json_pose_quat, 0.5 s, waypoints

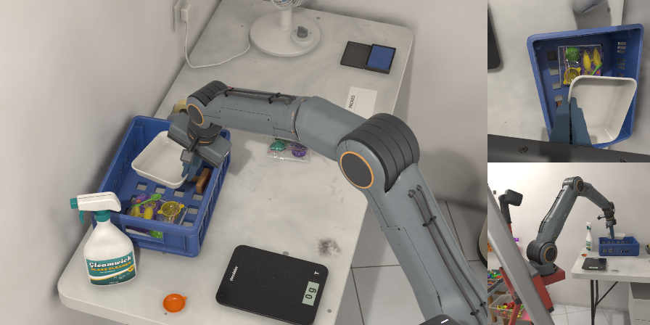R 802 216 898, 29 8 -95, 79 53 29, 1. Camera -367 701 2219, 62 -33 -71, -46 -89 1
{"arm": {"position": [0.802, 0.216, 0.898], "rotation": [0.112, 0.471, 0.869, 0.106], "gripper": 0.001}}

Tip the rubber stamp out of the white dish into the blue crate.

{"arm": {"position": [0.757, 0.105, 0.903], "rotation": [0.125, 0.469, 0.869, 0.099], "gripper": 0.000}}
